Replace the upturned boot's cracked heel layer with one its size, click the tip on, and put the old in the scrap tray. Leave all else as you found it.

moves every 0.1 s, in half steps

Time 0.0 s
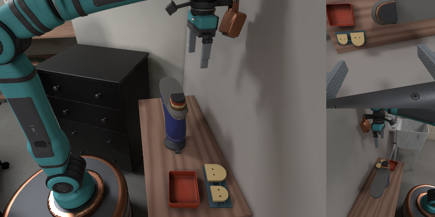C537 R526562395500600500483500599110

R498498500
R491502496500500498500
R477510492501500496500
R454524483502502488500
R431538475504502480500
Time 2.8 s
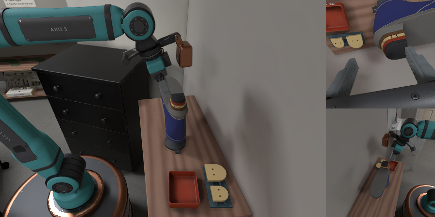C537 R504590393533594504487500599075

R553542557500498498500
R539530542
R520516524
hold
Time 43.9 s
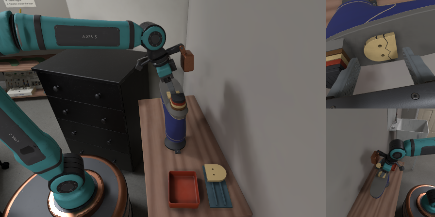C537 R510607420534594505486500599068

R504510501
R510522500
R516534501
R516534501
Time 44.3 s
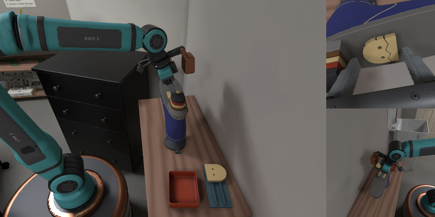C537 R511610420534594505486500599068

R510524502
R504512501
R500502500
hold
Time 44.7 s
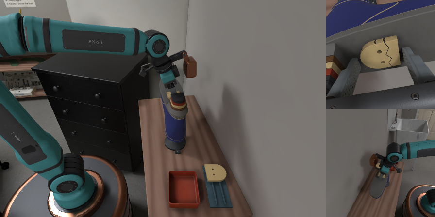C537 R513613420534594505486500599068

hold
R498498500500500500460
R498498500500500500460
R498498500500500500460
R498498500500500500490
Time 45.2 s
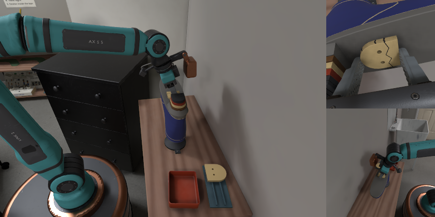C537 R513613420534594505486500599056

R498498500500500500490
R498498500500500500490
R498490500
R498476500
R498452498500502500500
R499424496500508500500
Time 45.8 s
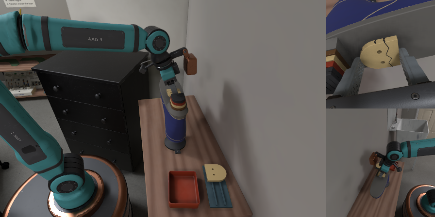C537 R513609420534594504487500599056

R499400492500514500500
R499384484500520500500
R500390469500524500500
R501410451500524500500
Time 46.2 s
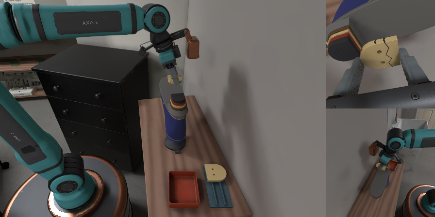C537 R513591417534594501498500600056

R503448431500526500500
R504486411498528500500
R507518396498530498500
R507540385498532500500
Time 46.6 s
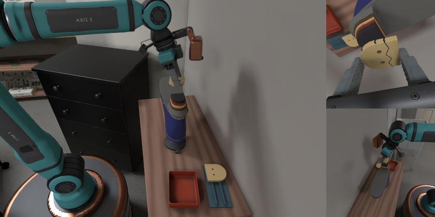C537 R514589402534594496514499599056

R508554379498532500500
R510560380498532500500
R510564380498528500500
R512566382498524500500
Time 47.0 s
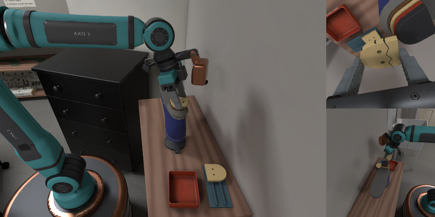C537 R516599383532594490531500595056

R509570384498518500500
R511574388
R510580392
R509588398
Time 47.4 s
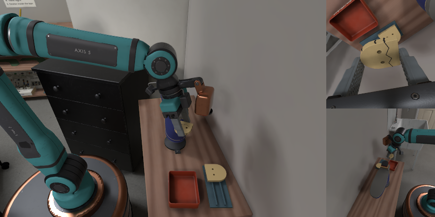C537 R517611364532594488537500593056

R509596406
R507604416
R505612430
R505618442
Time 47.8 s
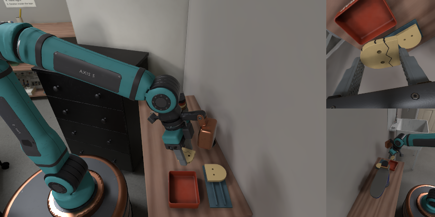C537 R519629350532594487537500593056

R502622456
R500620467500502498500
R500606480
R498582489
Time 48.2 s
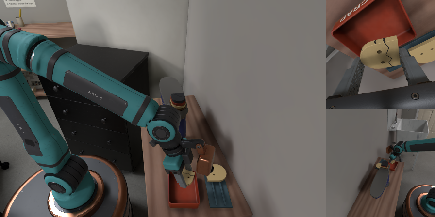C537 R519649345532594487538499593056

R498554498500500500500
R498526500
hold
hold
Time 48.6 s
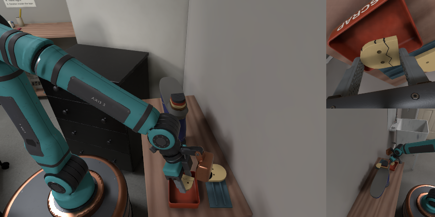C537 R519654345532594487538500593056

hold
R498512502
R498526502
R498542502
R498548502
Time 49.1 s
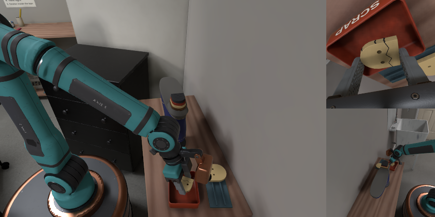C537 R519658345532594487538500593056

R498548502500498500500
R498542502
R498526500
hold
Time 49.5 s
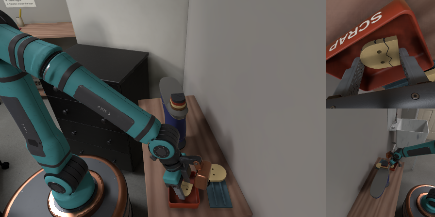C537 R519665345532594488537500593056

R498502500
hold
hold
R498500502500500500512
hold
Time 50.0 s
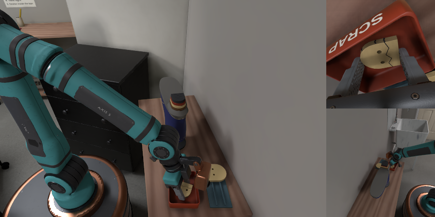C537 R519665345532594487537500593057

hold
hold
R500490500
R500476500
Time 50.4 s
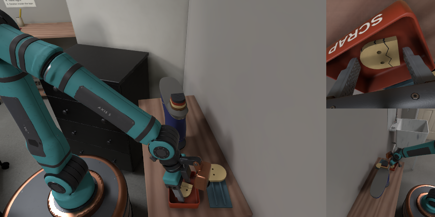C537 R519665345532594488537500593068

R498454500
R498432502
R493412503
R491394504
